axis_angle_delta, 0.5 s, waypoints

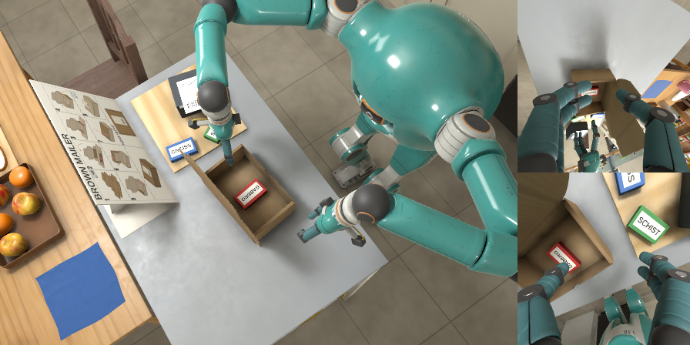R 531 -140 919, 0 0 -100, -45 -89 0, 101, tips 0 -60 146, 12 58 147, -12 58 147. L 501 188 992, 37 -29 -88, 92 23 31, 34, tips 0 26 145, 12 -25 146, -12 -25 146. Base. Camera 671 386 2018, -13 -34 -93, -83 55 -8

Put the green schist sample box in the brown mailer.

right position: -0.5 -11.7 -2.9; rotation: 0.00 0.01 -1.00 33.2; gripper: 10.2; thumb: 0.0 0.0 0.0; index: 0.0 0.0 0.0; middle: 0.0 0.0 0.0
left position: 0.0 0.0 0.0; rotation: 0.86 0.47 0.22 0.1; gripper: 3.4; thumb: 0.0 0.0 0.0; index: 0.0 0.0 0.0; middle: 0.0 0.0 0.0
base: 0.0 0.0 0.0
